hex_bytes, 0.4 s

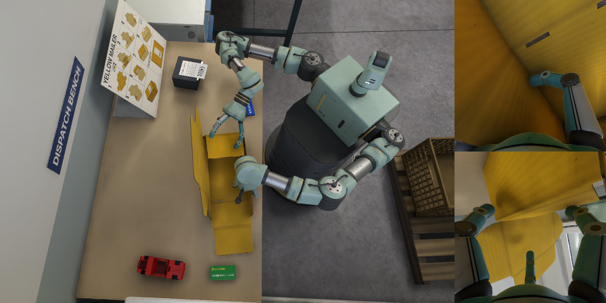R -11 1146 489, -49 46 -74, 42 -62 -66, 123, tips 0 -71 147, 59 37 146, -60 35 147. L 98 1270 326, 7 100 2, -99 7 -12, 6, tips 0 7 132, 15 -9 128, 3 -7 130. Base. Camera 1278, 1 94 35, 100 -1 0

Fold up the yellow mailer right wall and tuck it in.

83A7DC8048E49558DB37780083A8017B17D880A83D7DD7FF800800800800800800F7B800800800800800800800800800800800800
